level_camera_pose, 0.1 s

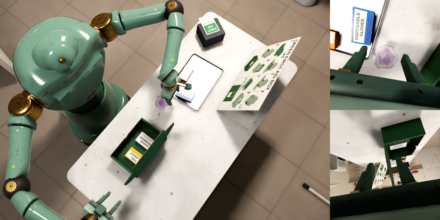R -222 1167 -11, 45 66 60, -80 -1 61, 45. L 30 1246 464, 13 99 -8, -45 -1 -89, 72. Base. Camera 2093, -1 95 30, 100 1 0
R444792247545566560420499561045 L507812366513599492455499411072 B500500500

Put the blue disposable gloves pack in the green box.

L516814379514599493458499409072
